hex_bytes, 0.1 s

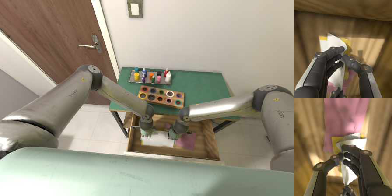R 175 780 227, 1 99 14, -9 14 -99, 0, tips 0 -8 144, 23 5 145, 0 9 147, -23 5 145. L 1 781 244, 2 99 13, 9 -14 99, 0, tips 0 7 144, 23 -5 145, 0 -11 147, -23 -5 145. Base. Head 5 56. Camera 1491, 0 83 56, 100 0 0

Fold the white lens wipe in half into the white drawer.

8037DA8358227FC802FFF8008008008008008008008008008008008007FF82A8337DE7F97FFFEE800800800800800800800800800800800800800800800800800
